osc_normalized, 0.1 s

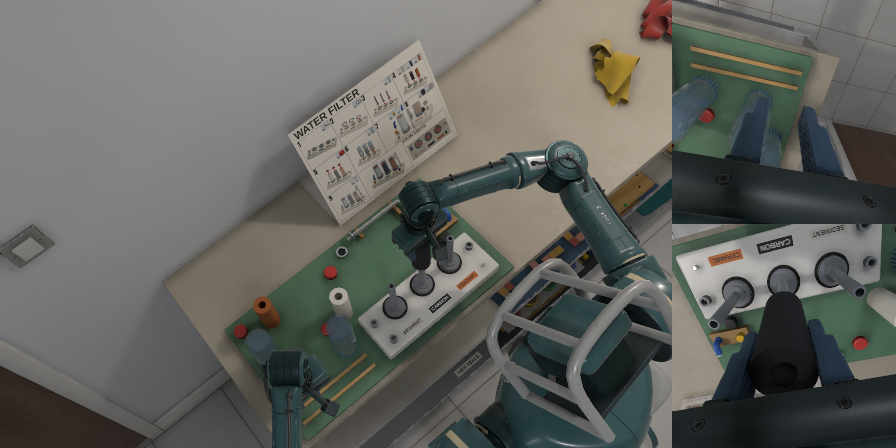R 451 -21 1075, 1 0 -100, 0 100 0, 42. L 360 361 1062, 0 0 -100, 0 100 0, 28. Base. Camera -39 374 2393, 44 -20 -88, -62 -78 -13

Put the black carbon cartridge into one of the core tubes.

[0.004, -0.004, -0.125, 0.000, 0.000, 0.000, 0.41, 0.000, 0.000, 0.000, 0.000, 0.000, 0.000, 0.50, 0.000, 0.000, 0.000]
